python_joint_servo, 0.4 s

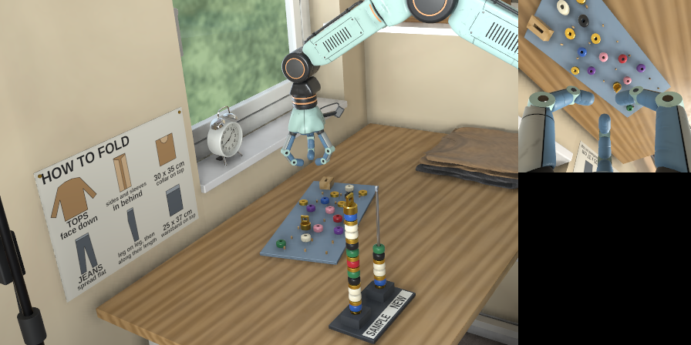R joints -9 46 70 -1 58 -108, 600 96 159, -1 1 -100, -46 89 1, 34, tips 0 -25 133, 22 12 132, -21 12 132. Torso joints 283. Base. Camera -259 1373 817, 57 -72 -40, -80 -59 -10
arm.servo_j([-0.152, 0.798, 1.214, -0.014, 1.016, -1.887])
arm.gripper.move(0.034)
arm.move_thumb(0.000, -0.025, 0.133)
arm.move_index(0.022, 0.012, 0.132)
arm.move_middle(-0.021, 0.012, 0.132)
torso.move(0.283)
base.move(0.000, 0.000, 0.000)

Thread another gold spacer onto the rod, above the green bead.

arm.servo_j([-0.084, 1.048, 0.906, -0.012, 1.066, -2.040])
arm.gripper.move(0.035)
arm.move_thumb(0.000, -0.026, 0.133)
arm.move_middle(-0.022, 0.013, 0.132)
